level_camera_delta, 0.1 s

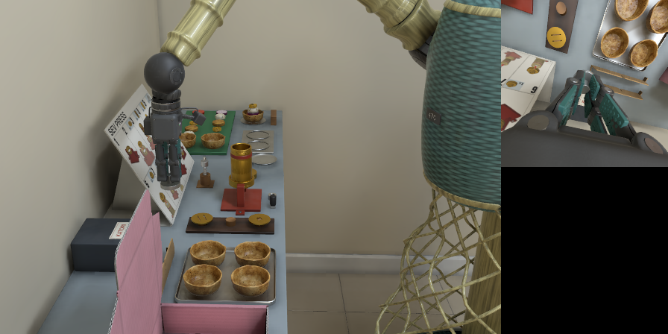R -189 534 1198, -2 100 -1, -4 -1 -100, 12. Base. Camera 735, 0 40 92, 100 1 0

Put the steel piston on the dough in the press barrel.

R534489554501491499497 B500500500
